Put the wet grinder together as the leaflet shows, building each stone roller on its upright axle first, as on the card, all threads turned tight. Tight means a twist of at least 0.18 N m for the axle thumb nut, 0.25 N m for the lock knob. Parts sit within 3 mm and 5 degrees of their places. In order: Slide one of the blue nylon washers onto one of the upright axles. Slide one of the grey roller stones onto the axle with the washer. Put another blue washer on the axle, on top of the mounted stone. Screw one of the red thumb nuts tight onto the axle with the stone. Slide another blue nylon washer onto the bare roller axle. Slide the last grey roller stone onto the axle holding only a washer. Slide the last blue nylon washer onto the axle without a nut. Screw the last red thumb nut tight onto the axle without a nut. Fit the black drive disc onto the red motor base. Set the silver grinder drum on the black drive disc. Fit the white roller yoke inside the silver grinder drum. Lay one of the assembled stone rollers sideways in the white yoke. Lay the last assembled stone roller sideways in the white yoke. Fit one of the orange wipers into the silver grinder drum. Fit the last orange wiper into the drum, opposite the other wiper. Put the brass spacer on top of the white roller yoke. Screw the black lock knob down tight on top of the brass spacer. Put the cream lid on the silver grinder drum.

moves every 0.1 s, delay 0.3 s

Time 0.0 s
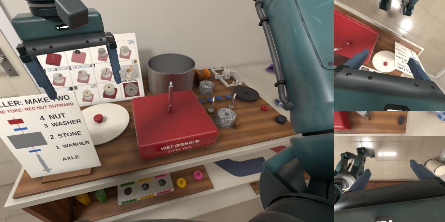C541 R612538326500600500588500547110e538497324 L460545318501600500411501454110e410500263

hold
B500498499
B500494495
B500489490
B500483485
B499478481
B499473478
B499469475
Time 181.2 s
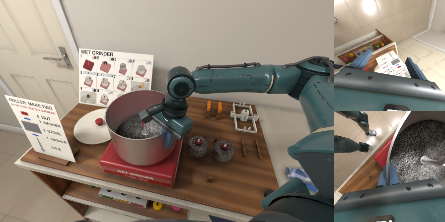C541 R499604326484598489428496570005e583547330 L380557276471590533434457562096e373529189

hold
hold
R501499499
R500496499
R500488500
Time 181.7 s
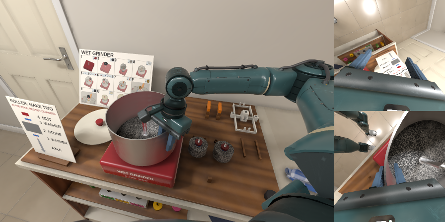C541 R498605327484598489428496570026e582549330 L380558276471590533434457562096e373529189

R500481500
R500474500
R501469500
R502468501499502500500
R504469503499505499500
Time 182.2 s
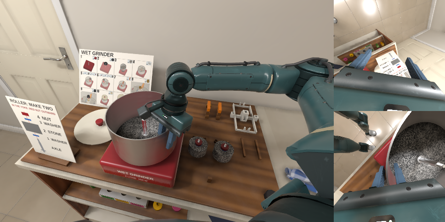C541 R498600327484598489428496570026e582548330 L380558276471590533434457562096e373529189

R512472511499513499500
R521478519499522498500
R532489527498530497500
R540499533497535497500
R545508536496537496500
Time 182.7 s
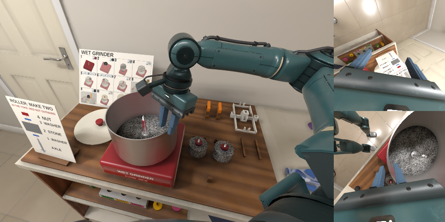C541 R500584329484598490435497576026e584542330 L380558276471590533434457562096e373529189

R546514537497537496500e527500480
R545518536497536496500e523500481
R545520535498535497500e520501482
R545521534498534497500
R546522533499533497500
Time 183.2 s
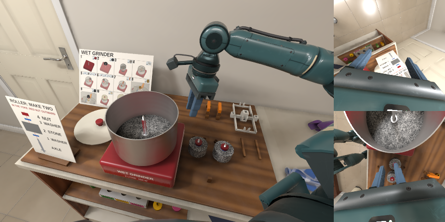C541 R521584346485599495491504599026e598541321 L380558276471590533434457562096e373529189

R546522533499533497500
R547522532500532497500
R547522531501532497500
R547523530501532498500
R547523530502532498500
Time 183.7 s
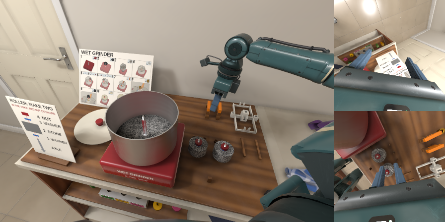C541 R545595364488599499551507586026e607542313 L380558276471590533434457562096e373529189

R548523530503531498514
R548524529504531498500
R548526528505531499500
R545528528506531499500
R542530527506530499500e492505509
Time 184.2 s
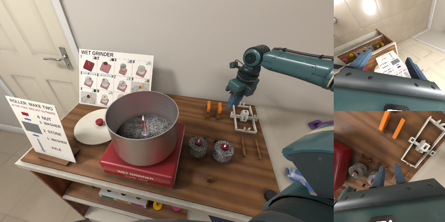C541 R570607380494600507590503543027e609544310 L380558276471590533434457562096e373529189

R534529523506527499500
R526526519506522499500
R515520511504514499500
R507511506502507499500
hold
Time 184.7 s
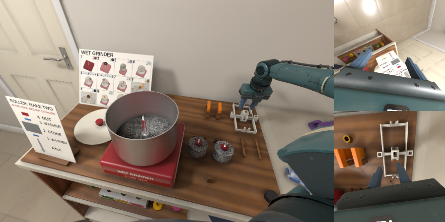C541 R593622394502598517599500489040e606547313 L380558276471590533434457562096e373529189

R500501501
hold
hold
hold
hold
hold
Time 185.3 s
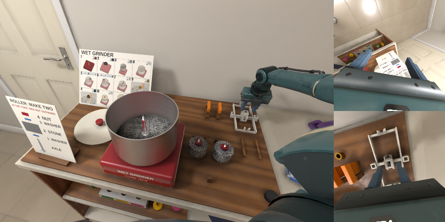C541 R598628397506598520597499476040e603550315 L380558276471590533434457562096e373529189

R501501500
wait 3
R500502500
R500505501500500501500
R500510502500499501500
R501513503
R500514503
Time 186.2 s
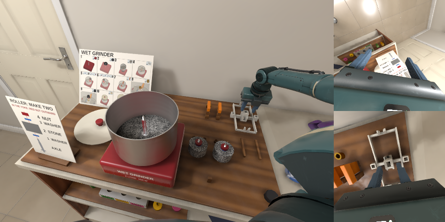C541 R598629397506598520597499476040e603550315 L380558276471590533434457562096e373529189

R500512503
R500509501
R500505501
hold
hold
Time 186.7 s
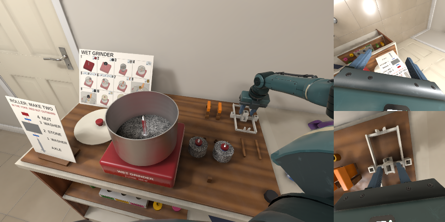C541 R598635398505598520597500477040e600553317 L380558276471590533434457562096e373529189

R500500500500500500460
hold
hold
hold
hold
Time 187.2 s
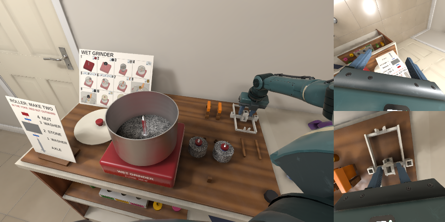C541 R598636399505598520597500477036e600553318 L380558276471590533434457562096e373529189

hold
R500499500
R500496500
R500490500
R500484500 L500500500
R499479500
R495474499500498501500
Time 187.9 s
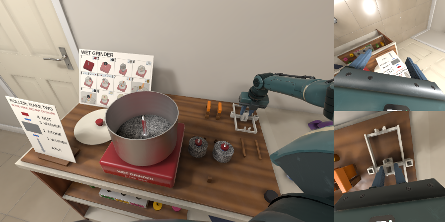C541 R598635398505598520597500477026e600553318 L380558276471590533434457562096e373529189

R488467498499494501500
R478462496498490502500
R466460493497486502500
R457461491497483502500
R452463490498481502500
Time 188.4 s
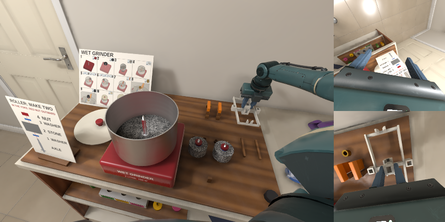C541 R595622398503598520598501482026e603549315 L380558276471590533434457562096e373529189

R449466489499480502500e498491504
R447468487499480502500e495491506
R446469486499480501500
R446470485499480501500
R446471484500481502500
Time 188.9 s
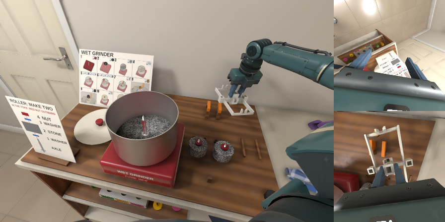C541 R571602393494599516599504515026e604544315 L380558276471590533434457562096e373529189

R446472482501481502500
R447472482501481501500
R447473481501481501500e482492514 Le500500499
R446474480502481501500e481491514
R447476477503481501500e478492515
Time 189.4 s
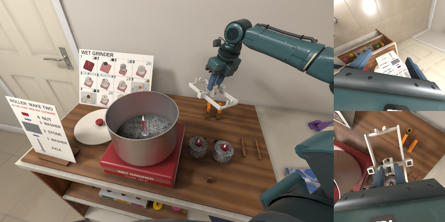C541 R543587384487598513587506549026e599542320 L380558276471590533434457562096e373529189

R447478476502481501500e476493515
R446482475502481500500e472493516
R445486474502481500500e471493515
R445491471502481500500
R446495470502482500500
